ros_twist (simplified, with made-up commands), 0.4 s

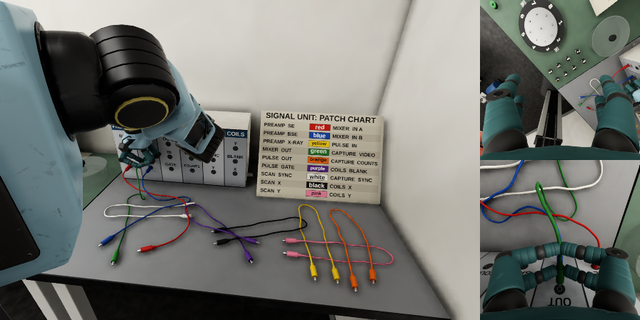R 520 -268 94, 0 1 -100, 56 83 0, 0, tips 19 -5 107, 19 6 107, -19 11 107, -19 -11 107. L 547 107 361, 0 0 -100, 29 -96 0, 112, tips 19 66 131, 19 -66 131, -19 -66 131, -19 66 131. Base. Camera -256 -198 520, 76 -44 -48, -49 -87 3

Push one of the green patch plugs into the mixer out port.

right_twist: {linear: {x: 0.010, y: -0.006, z: 0.000}, angular: {x: -0.02, y: -0.01, z: 0.00}}
right_gripper: {position: 0.000}
right_thumb: {thumb_x: 0.000, thumb_y: 0.000, thumb_z: 0.000}
right_index: {index_x: 0.000, index_y: 0.000, index_z: 0.000}
right_middle: {middle_x: 0.000, middle_y: 0.000, middle_z: 0.000}
right_ring: {ring_x: 0.000, ring_y: 0.000, ring_z: 0.000}
left_twist: {linear: {x: 0.000, y: 0.000, z: 0.000}, angular: {x: 0.00, y: 0.00, z: 0.00}}
left_gripper: {position: 0.112}
left_thumb: {thumb_x: 0.000, thumb_y: 0.000, thumb_z: 0.000}
left_index: {index_x: 0.000, index_y: 0.000, index_z: 0.000}
left_middle: {middle_x: 0.000, middle_y: 0.000, middle_z: 0.000}
left_ring: {ring_x: 0.000, ring_y: 0.000, ring_z: 0.000}
cmd_vel: {linear: {x: 0.000, y: 0.000}, angular: {z: 0.000}}
